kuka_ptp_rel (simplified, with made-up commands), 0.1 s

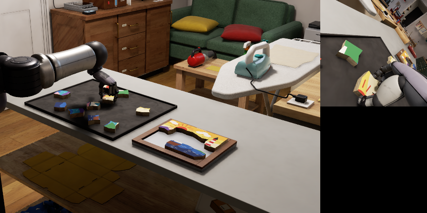R joints 93 25 70 65 -106 -100 135, 580 -197 865, 0 0 -100, -8 -100 0, 29, tips 13 10 105, 13 67 106, 5 36 62, -9 34 55. Torso joints 742. Base. Camera -913 -849 1522, 88 26 -39, 29 -96 3

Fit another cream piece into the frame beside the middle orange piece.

PTP_REL {A1 0.79, A2 0.23, A3 0.11, A4 0.46, A5 0.32, A6 -0.63, A7 -0.19}
GRIP(13.1)
SET_thumb({thumb_x 1.0, thumb_y 4.8, thumb_z 0.0})
SET_index({index_x 1.0, index_y -4.2, index_z 0.0})
SET_middle({middle_x 0.0, middle_y -0.2, middle_z -2.7})
SET_ring({ring_x 0.0, ring_y 0.0, ring_z -2.0})
